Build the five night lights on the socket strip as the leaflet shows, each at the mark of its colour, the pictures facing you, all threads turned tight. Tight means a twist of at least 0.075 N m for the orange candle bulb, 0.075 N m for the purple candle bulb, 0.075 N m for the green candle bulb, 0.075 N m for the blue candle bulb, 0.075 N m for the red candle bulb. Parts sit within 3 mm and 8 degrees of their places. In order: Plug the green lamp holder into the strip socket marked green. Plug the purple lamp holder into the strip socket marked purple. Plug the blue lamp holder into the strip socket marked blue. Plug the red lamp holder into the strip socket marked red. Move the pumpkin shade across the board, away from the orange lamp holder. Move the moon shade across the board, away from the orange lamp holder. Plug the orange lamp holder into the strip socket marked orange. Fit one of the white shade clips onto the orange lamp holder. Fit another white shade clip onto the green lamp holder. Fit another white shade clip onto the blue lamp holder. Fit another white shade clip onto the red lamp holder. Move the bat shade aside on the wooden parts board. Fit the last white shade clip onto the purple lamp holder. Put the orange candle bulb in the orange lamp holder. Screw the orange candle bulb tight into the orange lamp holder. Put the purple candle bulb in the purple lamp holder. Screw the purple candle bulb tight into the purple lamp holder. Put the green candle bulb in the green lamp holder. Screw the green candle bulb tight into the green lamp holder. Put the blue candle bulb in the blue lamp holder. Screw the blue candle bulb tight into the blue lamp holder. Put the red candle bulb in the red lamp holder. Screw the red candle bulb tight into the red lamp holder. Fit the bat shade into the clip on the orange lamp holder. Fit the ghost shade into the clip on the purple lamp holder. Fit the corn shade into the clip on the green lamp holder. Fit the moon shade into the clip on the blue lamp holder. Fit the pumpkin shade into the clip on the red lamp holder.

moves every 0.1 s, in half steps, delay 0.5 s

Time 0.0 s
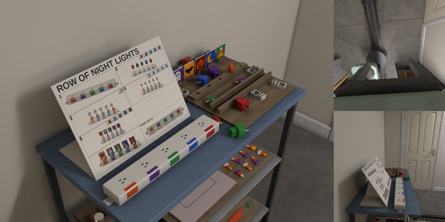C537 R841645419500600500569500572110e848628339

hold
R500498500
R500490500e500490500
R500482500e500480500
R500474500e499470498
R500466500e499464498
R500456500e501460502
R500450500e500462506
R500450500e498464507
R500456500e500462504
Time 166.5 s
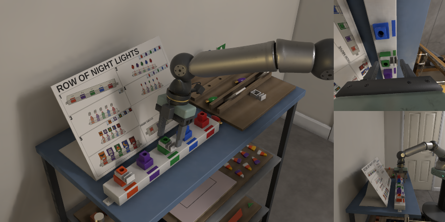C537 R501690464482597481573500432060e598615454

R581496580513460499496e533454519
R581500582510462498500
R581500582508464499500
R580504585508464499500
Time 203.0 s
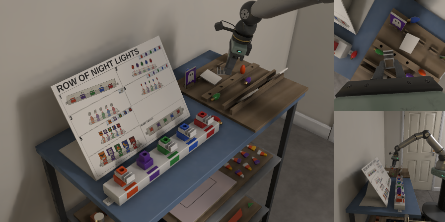C537 R556682548476597503508499600028e628585494

R537556430495444508500
R526564451497454508500
R518564469496466506500
R511550483497478503500
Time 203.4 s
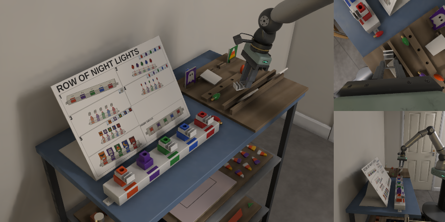C537 R568683526476596490467502594028e641574489

R504534494499490503500
R501518497501496502500
hold
hold
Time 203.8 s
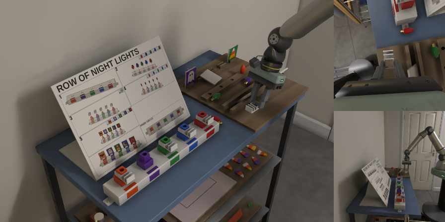C537 R576695513477595478434501575028e645574493

hold
hold
R498504501
R498508501
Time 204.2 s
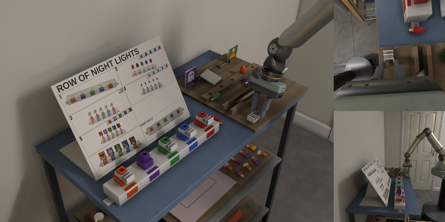C537 R576702511477594475428500569028e643578499

R500510500
R500512500
R500510500
R498506501
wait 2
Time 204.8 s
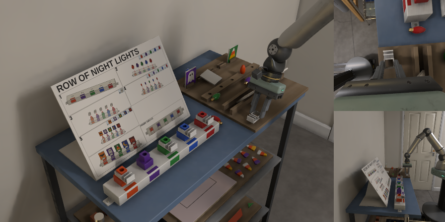C537 R576703511477594476428500569028e642578499

hold
R500500500500500500510
R500500500500500500509
hold
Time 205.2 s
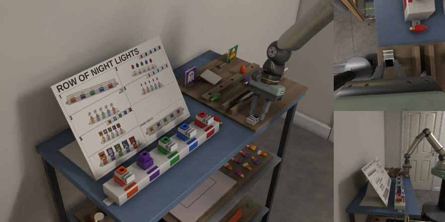C537 R576705511477594476428500569028e642579500

hold
R502498499
R502490499
R503482501502500499500
R501474504505500496500
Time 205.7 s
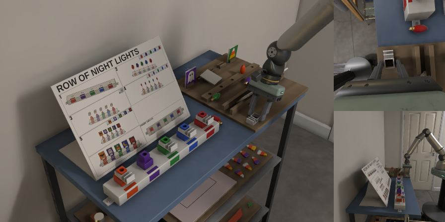C537 R576705511477594476428500569038e641580500

R501470504512500487500
R501470502520500479500
R499476496530498471503
R495484493538498464500
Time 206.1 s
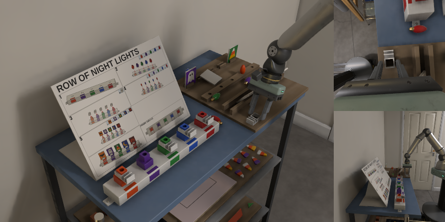C537 R576703511477594476428500570037e642579500

R493490492542500460500
R491494493544500459500
R492496495542500460500
R494498496538500464500e439540431
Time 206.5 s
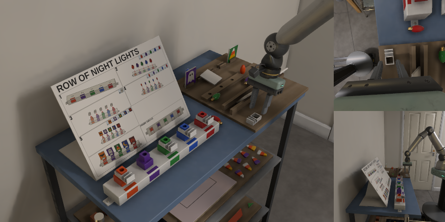C537 R577697512488598487428500569039e641575491

R497502497530500473500
R499502498521500481500
R500502500511500489500
hold
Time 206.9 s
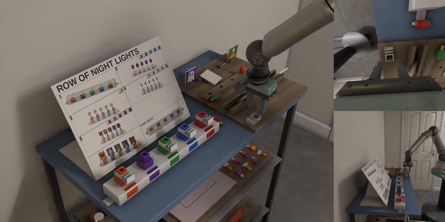C537 R575695510517597517428500569040e629577473

hold
hold
hold
hold
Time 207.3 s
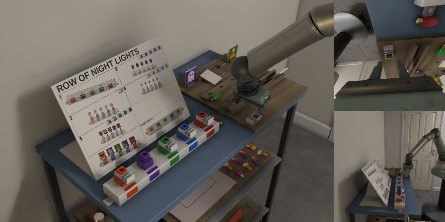C537 R575695510534587535428500569040e619585462

R503508501
R503518503
R505526507499498498500
R505532507
R507534506
R507530506
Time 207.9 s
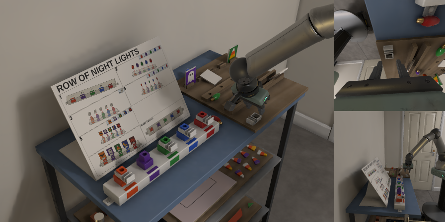C537 R575695510534587536428500569040e618585461

R504520505
R501510502
hold
hold
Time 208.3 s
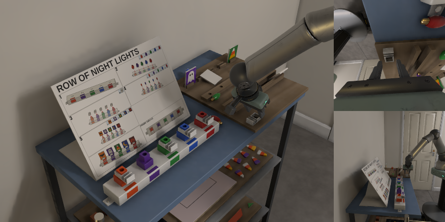C537 R576700511535586536427501569040e616588462

R500500500500500500482
hold
hold
hold
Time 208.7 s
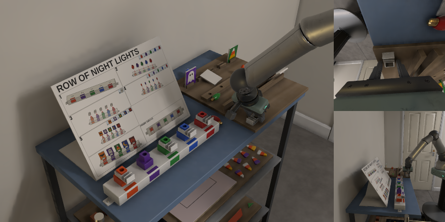C537 R576705512535586536427501569040e614590462

R500500500500500500494
hold
hold
hold
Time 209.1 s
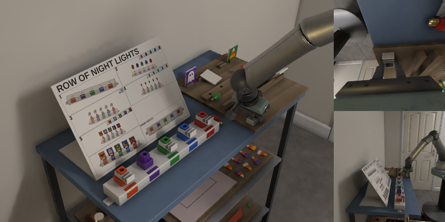C537 R577705512535586536427501569028e614590462

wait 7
R497492497
R492482495498496501500
R480468486496488501500
R468458478494480502500
R449450464493472503500
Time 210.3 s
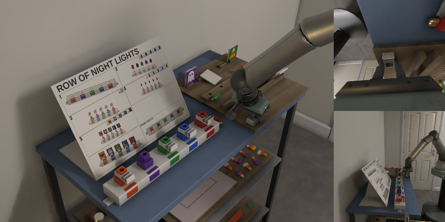C537 R577705512535586536427501569028e614590462

R433448455490464502500
R420456449490460502500
R414464445491458504500
R411470442493458505500
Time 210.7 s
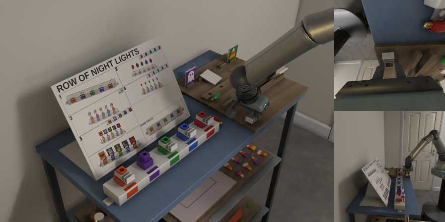C537 R575702511534587536425501567028e616588462

R411474442495460504500
R408480441495460504500
R408482439495460504500
R408486439497460503500
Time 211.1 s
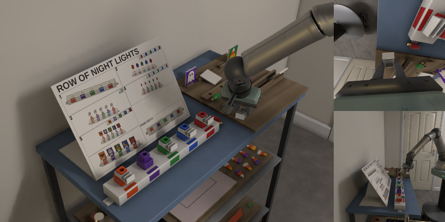C537 R560690501522590537410504544028e619585461

R408488439500462504500
R408490439501462504500
R408492439501460504500
R406496440502458506500
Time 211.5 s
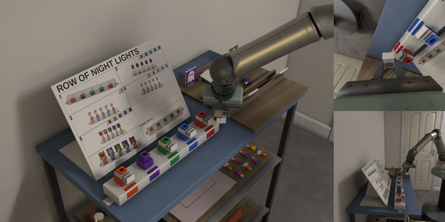C537 R540684488508592538401503513028e616588458

R406500440504456505500
R406506440507454506500
R411512442508454505500
R422516449508458505500
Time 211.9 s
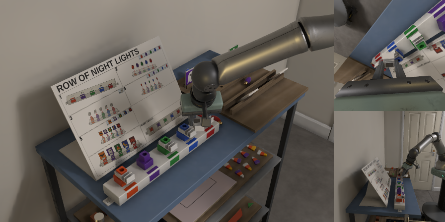C537 R520681474495593537401501483028e608597455

R435520459508464505500
R455520472507472506500
R475516484504482505500
R489508494
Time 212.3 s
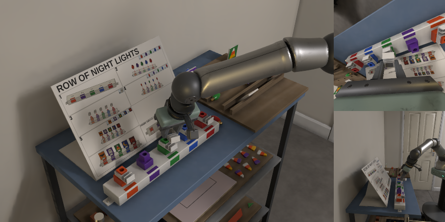C537 R499681461480591536412499452028e599612451

R495502498500498500500
hold
hold
hold
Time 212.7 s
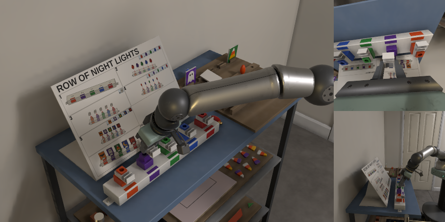C537 R485685451468588534429501430028e594629446

hold
R501502502
R501506502
R499508503
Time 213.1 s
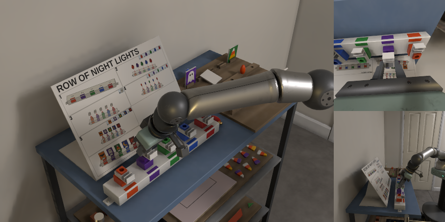C537 R484686450466588533431500427028e593631445

R498512501
R498512501
R500510500
R500512500
R500512500
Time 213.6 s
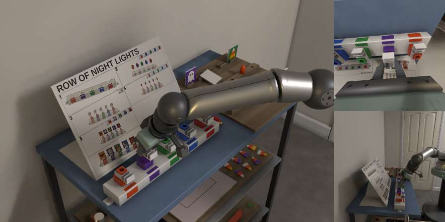C537 R484686450466588533431500427028e593631446

R500512500
R501510502
R500510500
R500510500
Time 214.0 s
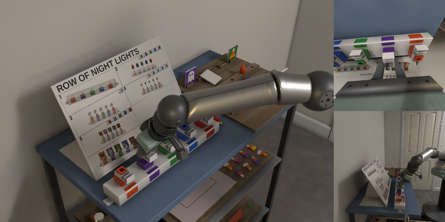C537 R483689451466588533431500427028e593632446

R500508500
R500504500
hold
R500502500
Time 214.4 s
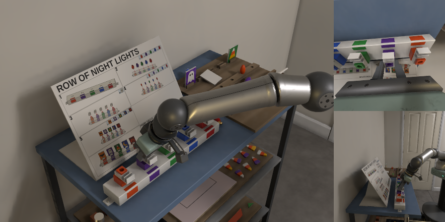C537 R483691451466588533431500427028e593633446

hold
hold
R500502500500500500510
R500502500500500500509
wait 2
R502496499
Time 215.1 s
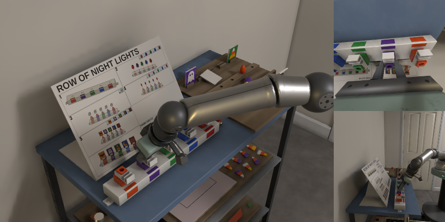C537 R483693451465588533431500427028e593633446

R502490499
R506478500500504500500
R511468502500508500500
R522462513499516498500
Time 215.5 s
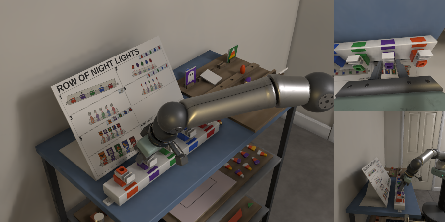C537 R483693451465588533431500427037e593633446

R536462533498528494500
R549468554495540493500
R559478576497548493500
R567488590499552492500
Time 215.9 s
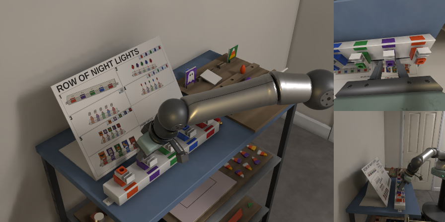C537 R484690451466588534430500429037e593631446

R569496595499554492500
R569500600502552493500
R567502601506548493500
R569502600507546495500
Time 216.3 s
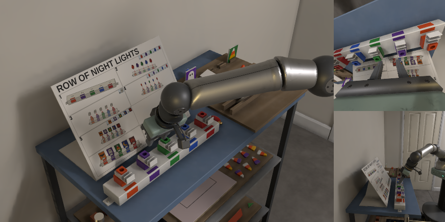C537 R493682460478590539415502448037e595623448

R569504600509546495500
R567504601511544496500
R566506599511542496500
R566504599511542496500
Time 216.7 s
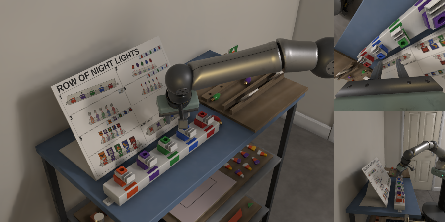C537 R506681478497590543402506480037e598615456

R566504599514540497500
R566506599518540497497
R566504599518540497497
R566506599520540496500
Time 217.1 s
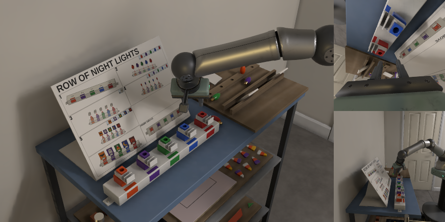C537 R523682503518586547402509520037e600611463

R566506599522540496500
R564506598525540497500
R566506599526540496500
R566508597528540495500
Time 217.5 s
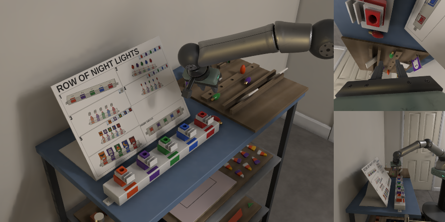C537 R536683523532581548412507547034e601610471

R566512597533540496500
R563514589533538496500
R555516575531532497500
R542516559526526496500
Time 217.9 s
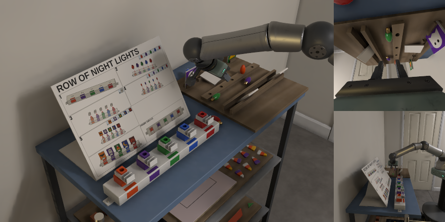C537 R551684545549572548431499572034e600616480

R528514539518518497500
R515510522510510498500
R507504508
hold
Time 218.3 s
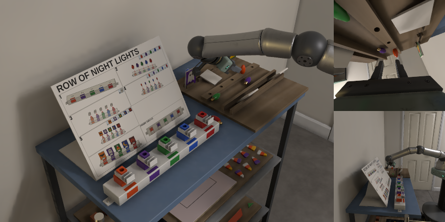C537 R567687568568558545458480588034e600628491

hold
hold
hold
R501504504497496497500
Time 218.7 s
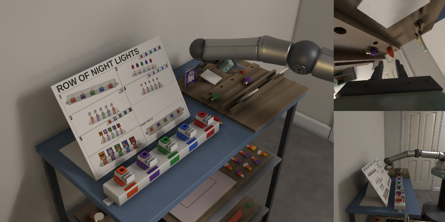C537 R572690576574551544468469590034e600638498

R503510507491490493500
R505518513482484488500
R507524519476478483500
R510530520476478482500
R509530518476480483500
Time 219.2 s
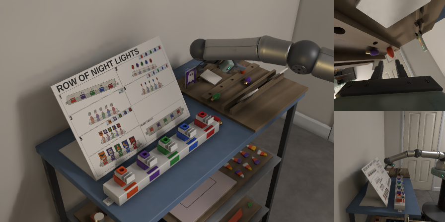C537 R572690576574551544468469590034e600638498

R510526515483484489500
R509520512492490495500
R504512505497496497500
R503506503499500498483
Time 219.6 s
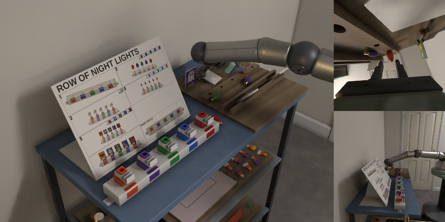C537 R574694578573550546456484588034e600640499

hold
R500500500
hold
hold
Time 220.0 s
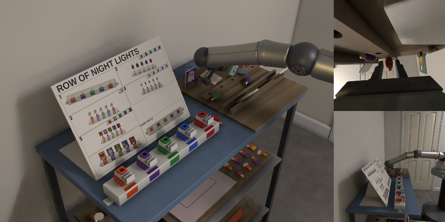C537 R576699582572550548445500583034e601641500

hold
hold
hold
R500492500
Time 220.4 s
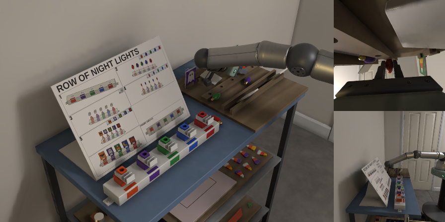C537 R576700582573549548445500583020e601642501

R499484498501500502500
R495474491501504508500
R487468484501510514500
R477466468505518524500
R469468452507526534500
R456476436508534542500
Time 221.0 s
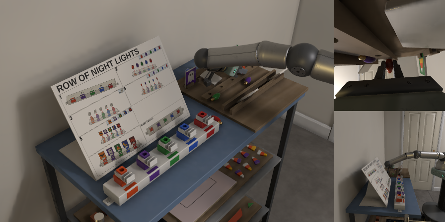C537 R576700582573549548445500583020e601642501

R447484424507540547500
R439490414505542545500
R437490409503544542500
R434492408501546540500
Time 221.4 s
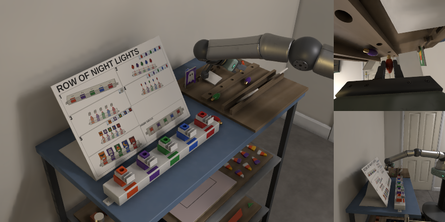C537 R573693578570556544451492587020e601635499

R431492406500548539500
R430492403496548534500
R428492403495546532500
R431494405494546530500
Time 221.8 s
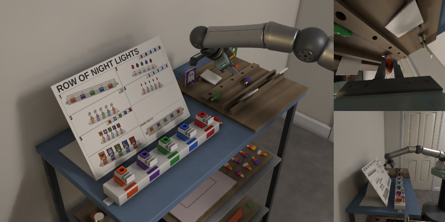C537 R564689564560574531479477595020e602627496

R430494403491548527500
R431492405488548524500
R431492405487546522500
R428492403487546522500
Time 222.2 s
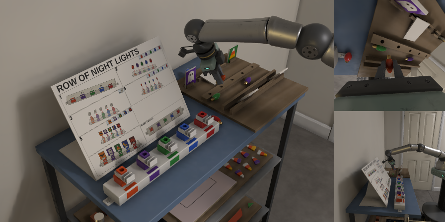C537 R547687540541590511525477594020e601622491

R429492405485548521500
R429492405481548518500e493498471
R429492405481548516500
R429494405478548515500
